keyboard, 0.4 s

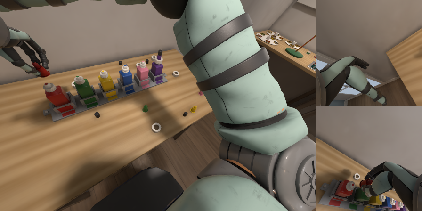R -272 231 232, 1 100 0, -21 0 98, 13, tips 13 27 104, 18 52 105, 3 52 105. L -486 123 -44, 0 100 0, 77 0 -64, 81, tips 13 10 103, 18 -89 104, 3 -90 105. Base. Camera 407, 14 82 55, 99 -17 0

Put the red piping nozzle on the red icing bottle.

R> a10 f17 s5 q1 x13
